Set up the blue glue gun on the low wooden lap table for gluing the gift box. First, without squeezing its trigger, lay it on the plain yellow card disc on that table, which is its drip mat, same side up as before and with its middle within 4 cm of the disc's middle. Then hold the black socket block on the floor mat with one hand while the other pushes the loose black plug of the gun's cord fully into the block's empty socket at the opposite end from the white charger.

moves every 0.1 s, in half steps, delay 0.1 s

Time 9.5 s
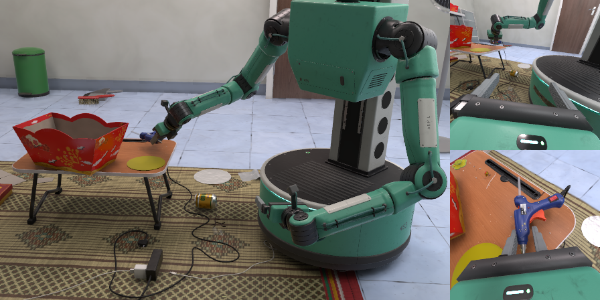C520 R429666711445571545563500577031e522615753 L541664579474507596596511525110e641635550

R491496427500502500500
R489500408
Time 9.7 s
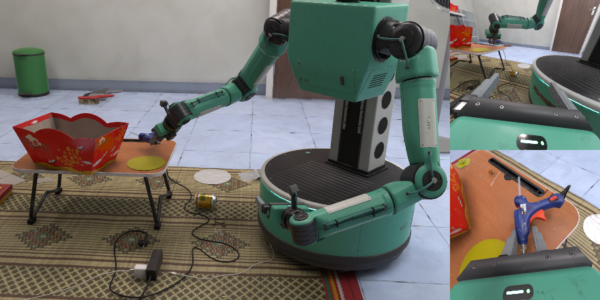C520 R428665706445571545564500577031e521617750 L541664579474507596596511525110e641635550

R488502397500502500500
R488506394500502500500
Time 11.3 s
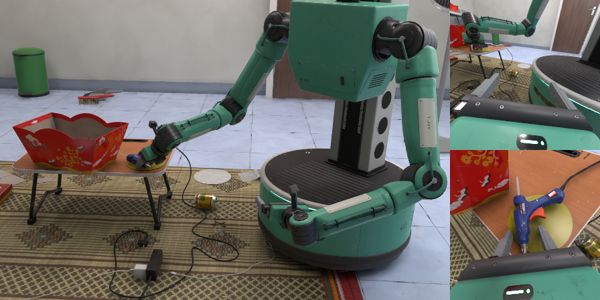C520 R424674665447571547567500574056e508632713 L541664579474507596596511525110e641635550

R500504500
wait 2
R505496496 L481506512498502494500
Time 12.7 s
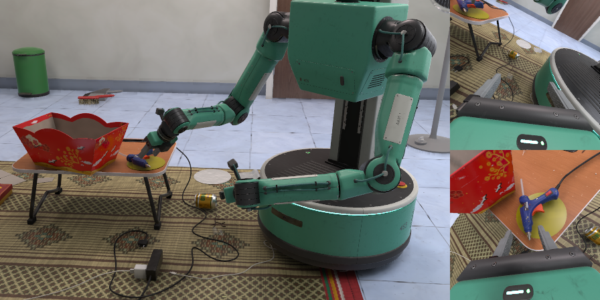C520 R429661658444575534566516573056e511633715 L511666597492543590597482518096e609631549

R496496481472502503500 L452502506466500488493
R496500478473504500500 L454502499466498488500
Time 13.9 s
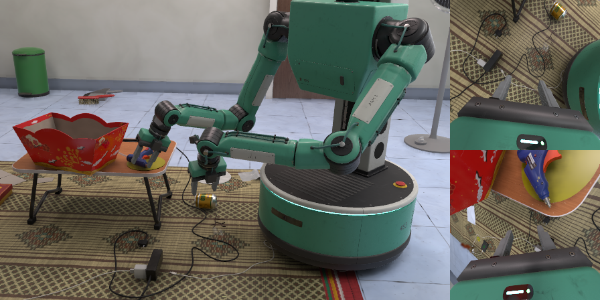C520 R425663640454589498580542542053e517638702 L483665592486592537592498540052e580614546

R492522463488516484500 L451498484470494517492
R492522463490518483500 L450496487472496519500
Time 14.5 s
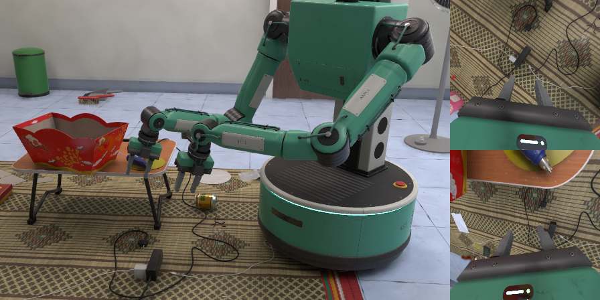C520 R423669628470595495593530520053e513638685 L467662588465593507588530538044e573609549

R495518474497522482500 L454498505479510526500
R496516475497522482500 L457500512481514524500
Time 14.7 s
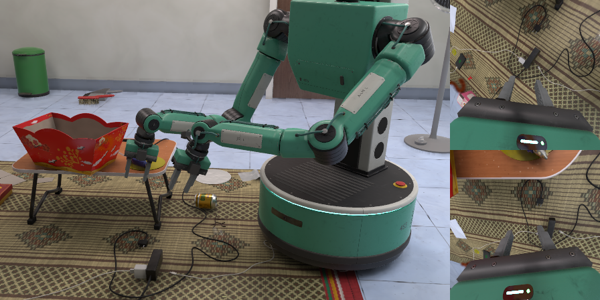C520 R423671625476597496596524512053e511637680 L462662588456590501585541533044e571608550

R499514476498522484500 L460502520482516526500
R499512478500522483500 L465504524485518526500
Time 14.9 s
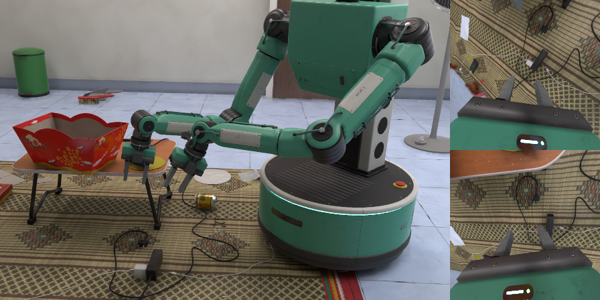C520 R423672622482598496598518504053e509635675 L458661590448585498582551525044e570608551

R499512478500520483500 L470508527487520522500
R500510480502522483500 L474510532488524521500e496500505
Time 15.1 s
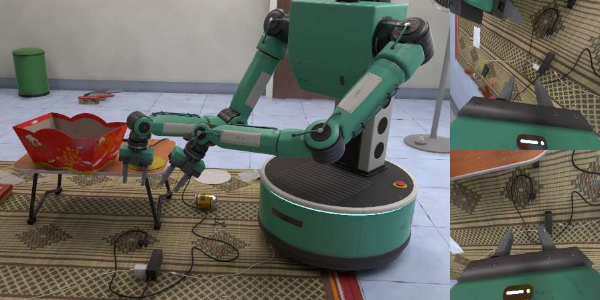C520 R423673620488599497599512496053e507634671 L455662592440580497579560516044e570608553

R500508483504522485500 L478512537489526518500
R500506487503516488500 L484512529491522514500
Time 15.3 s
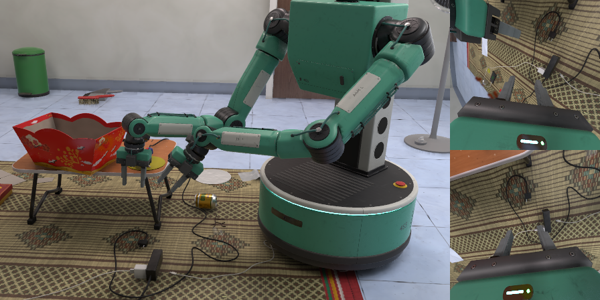C520 R423674618494600499599506488053e505631666 L452662596434575499575566507044e569609554

R501506492500512490500 L490512523496516511500
R501504494 L496508511498508507500
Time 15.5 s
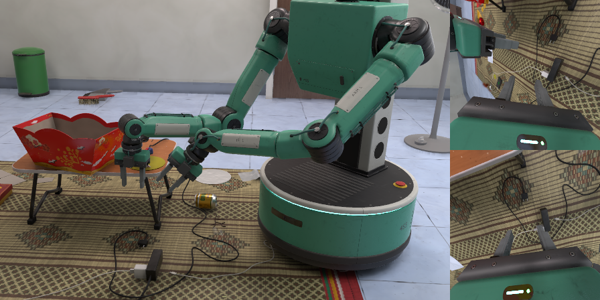C520 R423674617499600500598501483053e503630663 L451663599431572502572569499044e569609555

hold
hold
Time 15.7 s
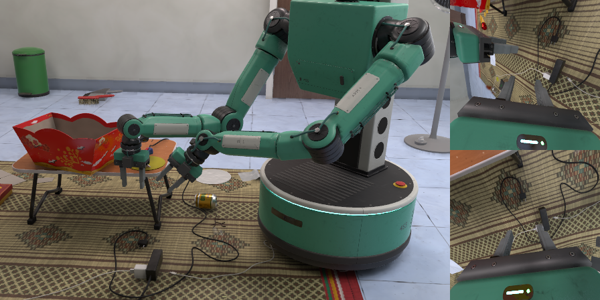C520 R423674616500600499598500481053e503629662 L450664600429570503570571497044e569609555

L499504498
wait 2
L497506500
L496508498
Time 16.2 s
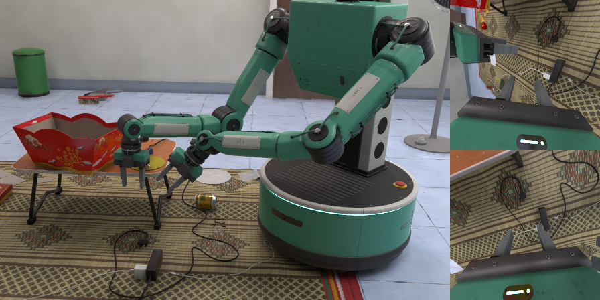C520 R423674616500600499598500481053e503629662 L450664600429570503570571497044e569609555

L497506500
hold
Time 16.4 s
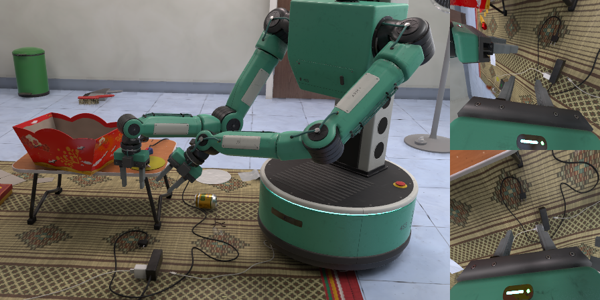C520 R423674616500600499598500481053e503629662 L450664600429570503570571497044e569609555

hold
hold
R498508501 L500508500
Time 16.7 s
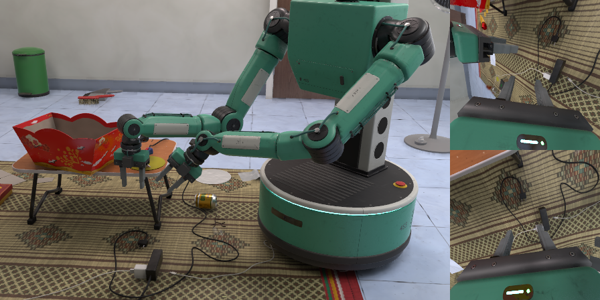C520 R423674616500600499598500481053e503629662 L450664600429570503570571497044e569609555

R498514501e504510495 L500514500e498506494
R500524500e502522493 L497524500e498518494
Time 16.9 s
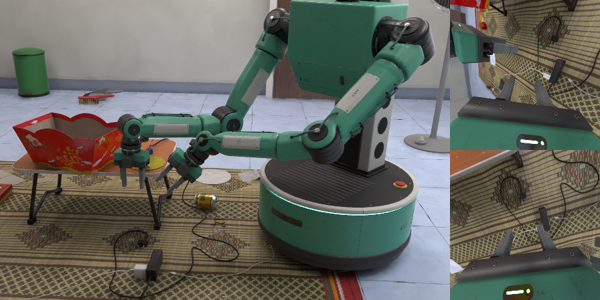C520 R423674616500600499598500481053e503629662 L450665600429570503570571497044e569610555

R500536497e500534497 L497534500e499530496
R499544498e500538500 L498542501e500538497
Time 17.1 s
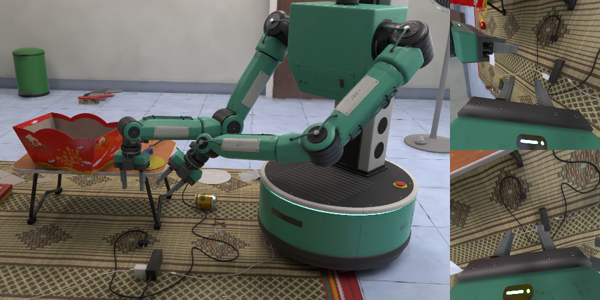C520 R423677616500600499598500481053e503631662 L450667600429571503570571497044e569611555

R498552501e500542500 L500552500e503544500
R500554500e502542499 L499554498e503546500
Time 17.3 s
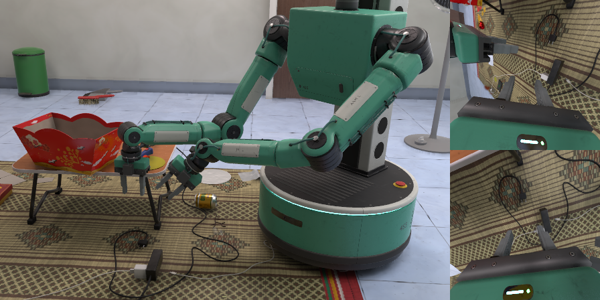C520 R423682616500600499598500481053e503635662 L450672600429571503570571497044e569615555

R500554500e502542499 L499552498e503544500
R500544500e500540500 L498544501e500540497
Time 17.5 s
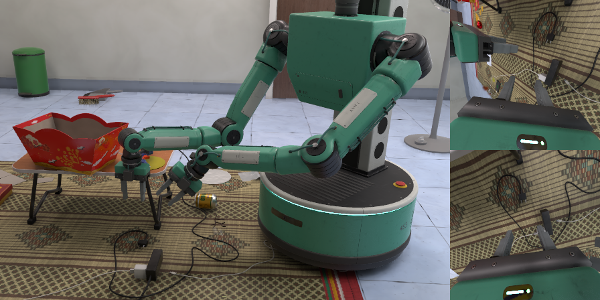C520 R423687616500600500598500481053e503640662 L450677600429571503570571497044e569620556

R500542500e500540500 L498544501e500540497
R499544498e500540500 L500546500e500542497
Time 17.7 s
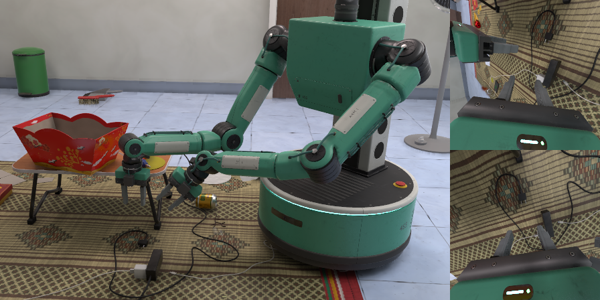C520 R423691616500600500598500481053e503644662 L450682600429570503570571497044e569625556

R499546498e499540498 L500544500e500540497
R498542501e499540498 L500542500e500540497
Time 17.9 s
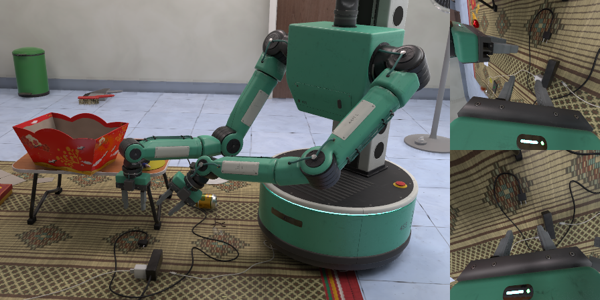C520 R423696616500600500598500481053e503648662 L450686600429571503570571497044e569629556

R498544501e500540500 L498544501e500540497
R500544500e500542500 L500544500e500540497
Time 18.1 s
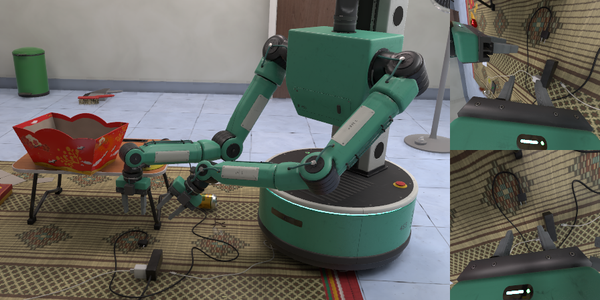C520 R423700616500600499598500481053e503653662 L450690600429571503570571497044e569633556

R500546500e500542500 L500544500e500542497
R500546500e500540500 L499544498e502542499
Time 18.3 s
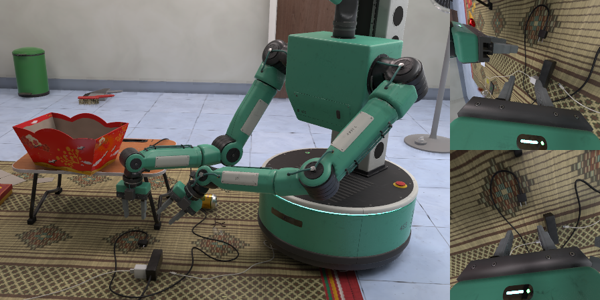C520 R423705616500600500598500481053e503657662 L450695600429571503570571497044e569638556

R500544500e499540498 L500544500e500540497
R500542500e499540498 L498544501e500540497
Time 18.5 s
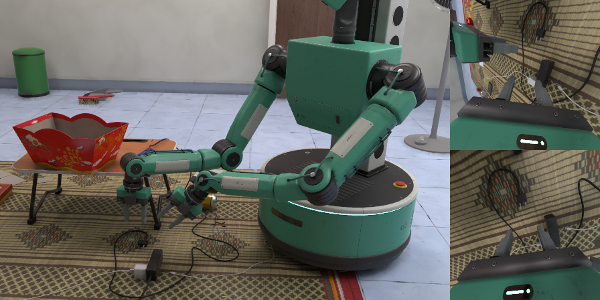C520 R423709616500600500598500481053e503662662 L450699600429571503570571497044e569642556

R499542498e499542498 L498544501e500540497
R500546500e499542498 L500546500e500542497
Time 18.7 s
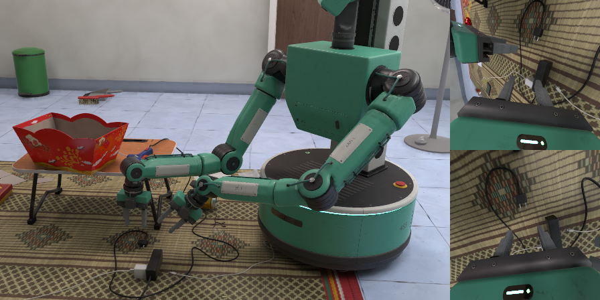C520 R423713616500600500598500481053e503666662 L450704600429570503570571497044e569646556

R500548500e500542500 L500546500e500542497
R500546500e500542500 L499546498e500540497
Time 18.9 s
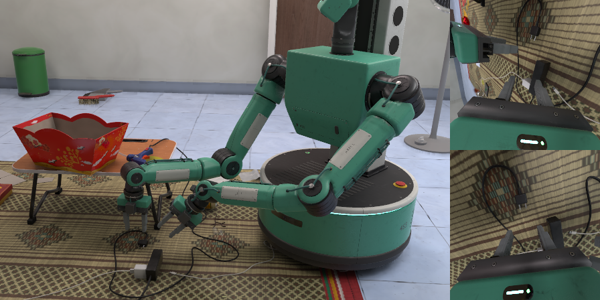C520 R423718616500600500598500481053e503670662 L450708600429571503570571497044e569651556

R498546501e499542498 L500544500e500540497
R498540501e499542498 L500540500e499540496
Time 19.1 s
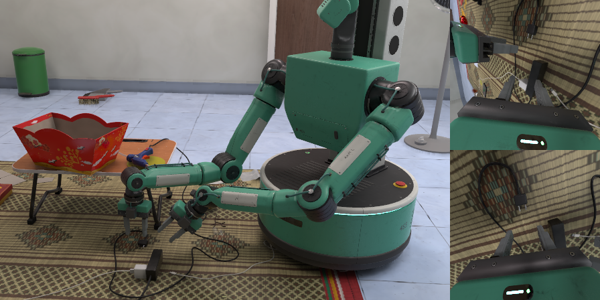C520 R423722616500600500598500481053e503675662 L450713600429570503570571497044e569655556

R500532500e497540500 L500532500e500538493
R499522498e497526500 L499522498e501524494
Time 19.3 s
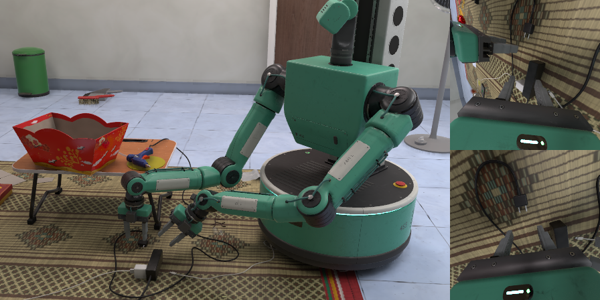C520 R423726616500600499598500481053e503679662 L450716600429571503570571497044e569660555

Le500508497
hold
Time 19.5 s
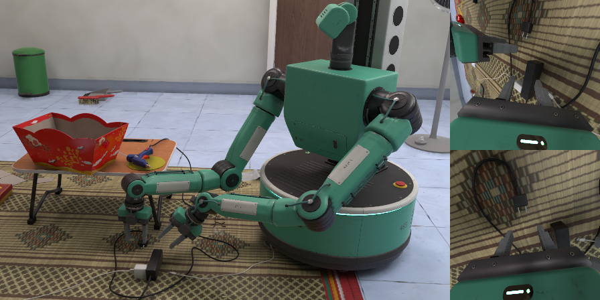C520 R423727616500600499598500481053e503683662 L450718600429570503570571497044e569663555

hold
hold
hold
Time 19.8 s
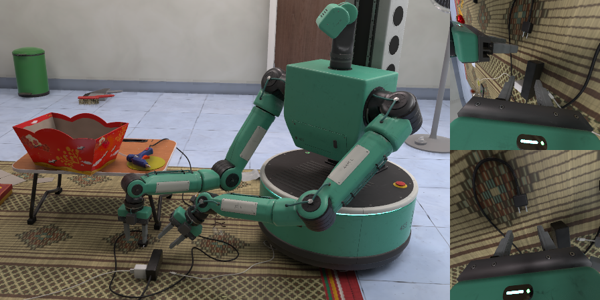C520 R423727616500600499598500481053e503683662 L450718600429570503570571497044e569663555

R502512513502500499500 L495520504499502498497
R506520528504500499500 L490536507
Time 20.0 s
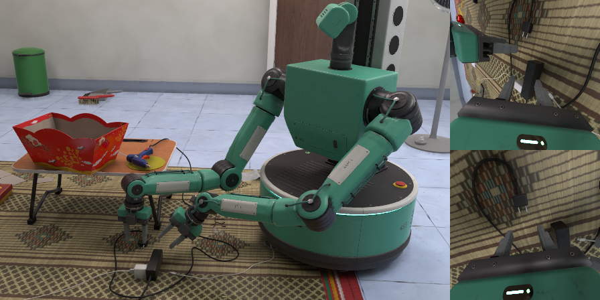C520 R423727616500600500598500481053e503683662 L450718600429571503570571497044e569663555

R509530546506498498500 L486552508500502500500
R512536556506498498500 L480558507500502500500
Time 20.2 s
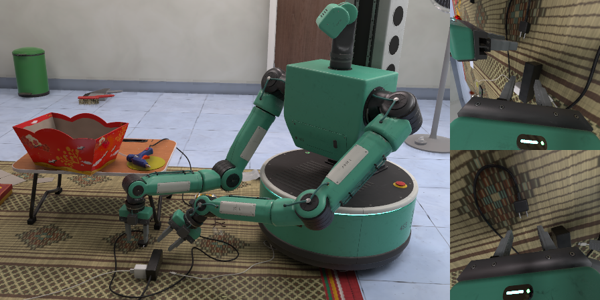C520 R424730620500600501598500481053e504683663 L448722600430571504571571496041e568663557

R509540553506498498500 L479554506
R508542541 L481540504
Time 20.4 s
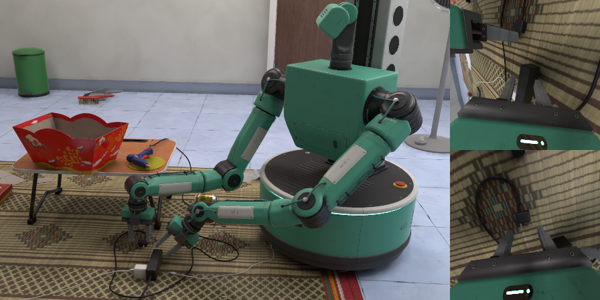C520 R425733626501600504598500482053e505685667 L446728601429571504571571495041e567664562

R504540529 L486528501
R503536518502500499500 L490518500500500500497
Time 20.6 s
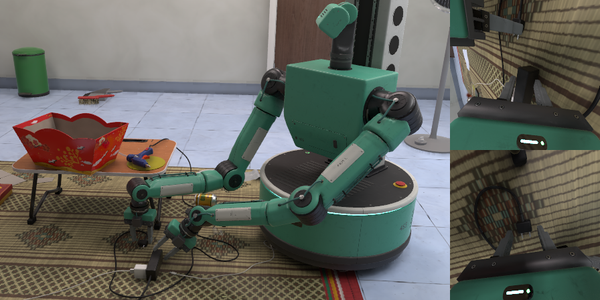C520 R426737630501600505598500482053e506687670 L444731601429571504571571495041e565664566

R502526509
R501520504
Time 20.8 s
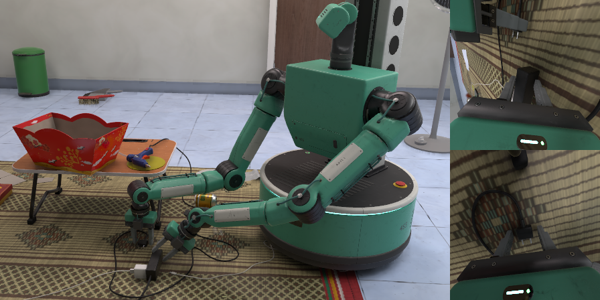C520 R426740632501600505598499482053e507687671 L443732601429571504571571495038e564664568

hold
hold
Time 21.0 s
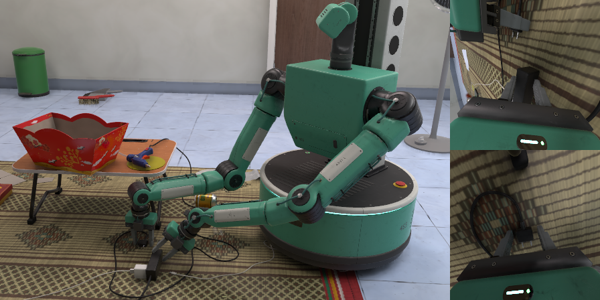C520 R426741632501600505598500482053e507687672 L443732601429571504570571495038e564664568

hold
L500504500502500499491
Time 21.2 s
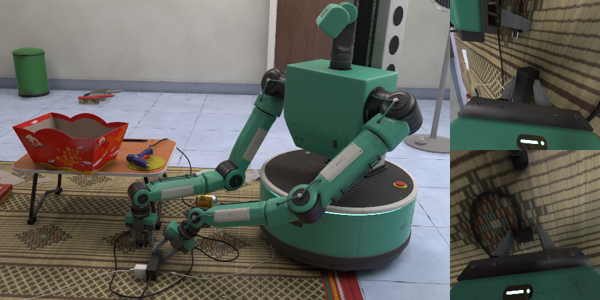C520 R426741632501600505598500482053e507687672 L443732601429571504570571495038e564664568

Le497494492
hold
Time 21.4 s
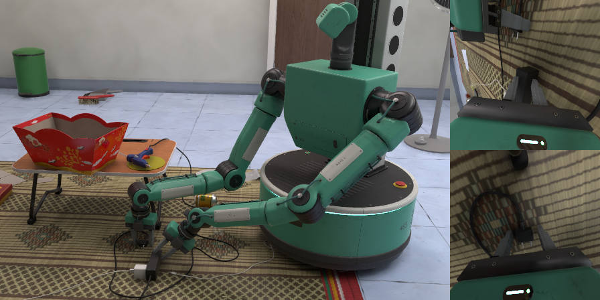C520 R426741632501600505598500482053e507687672 L443732601430571505571571496029e564664568

hold
hold
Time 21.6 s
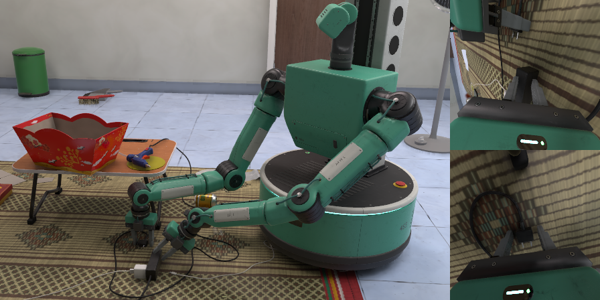C520 R426741632501600505598500482053e507687672 L443732601430571505571571496029e564664568

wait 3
L500506500
R502506499
hold
hold
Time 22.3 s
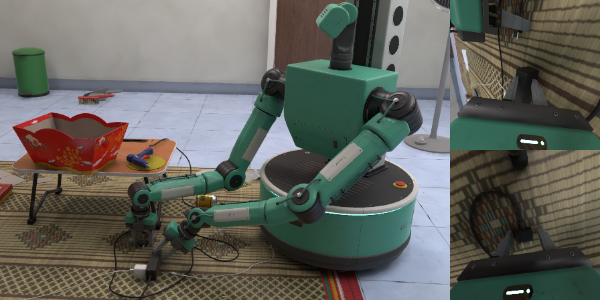C520 R426742632501600505598500482053e507687672 L443732601429571505571571496029e564664568

hold
R498504501500500500491 L500510500
R498506504500500500460 L500514500499500498496
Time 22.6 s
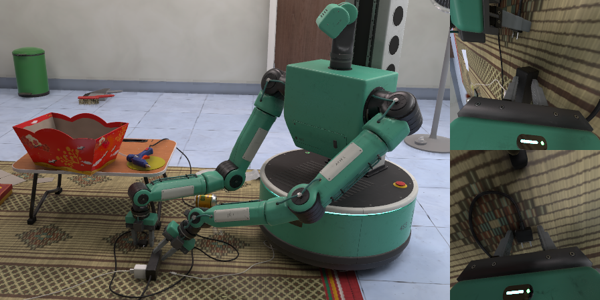C520 R426742632501600505598500482053e507687672 L443732601429571505571571496029e564664568

R498506504500500500460
R498506501500500500490
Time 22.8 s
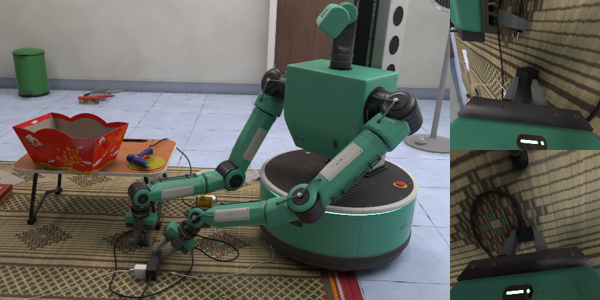C520 R426741632501600505598500482033e507687672 L443732601429570504570571496028e564664568

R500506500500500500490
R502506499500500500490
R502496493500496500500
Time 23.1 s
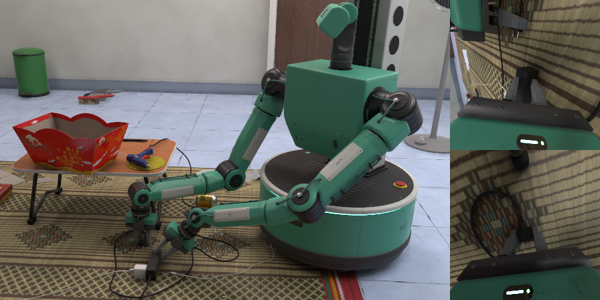C520 R426741632501600505598500482033e507687672 L443732601429570504570571496028e564664568

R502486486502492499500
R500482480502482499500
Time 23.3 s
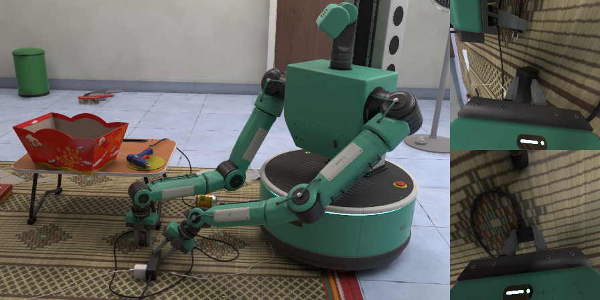C520 R426740631501600505599500484033e507688672 L443732601429570504570571496028e564664568

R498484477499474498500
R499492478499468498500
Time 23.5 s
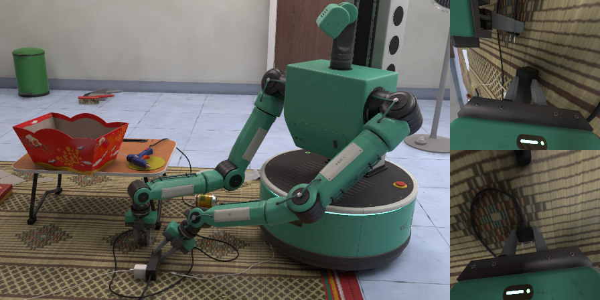C520 R426738629500600506600500492034e506687671 L443732601429570504570571496028e564664568

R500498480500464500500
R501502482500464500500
